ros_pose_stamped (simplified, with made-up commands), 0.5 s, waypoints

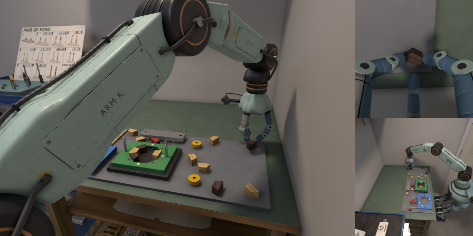R 547 -294 57, -1 0 -100, 83 -55 -1, 30, tips 0 -23 147, 20 12 147, -20 11 147. Base. Camera -138 -256 417, 87 27 -41, 28 -96 -4
pose: {position: {x: 0.5474, y: -0.2944, z: 0.0567}, orientation: {x: -0.881, y: -0.474, z: 0.003, w: 0.003}}
gripper: {position: 0.0299}
thumb: {thumb_x: 0.0000, thumb_y: -0.0227, thumb_z: 0.1469}
index: {index_x: 0.0201, index_y: 0.0118, index_z: 0.1467}
middle: {middle_x: -0.0199, middle_y: 0.0111, middle_z: 0.1466}
base: {forward: 0.0000, left: 0.0000, turn_left: 0.000}

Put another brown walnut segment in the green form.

pose: {position: {x: 0.5471, y: -0.2953, z: 0.0350}, orientation: {x: -0.882, y: -0.471, z: 0.001, w: 0.002}}
gripper: {position: 0.0185}
thumb: {thumb_x: 0.0000, thumb_y: -0.0154, thumb_z: 0.1470}
index: {index_x: 0.0161, index_y: 0.0088, index_z: 0.1467}
middle: {middle_x: -0.0159, middle_y: 0.0091, middle_z: 0.1466}
base: {forward: 0.0001, left: 0.0000, turn_left: 0.000}
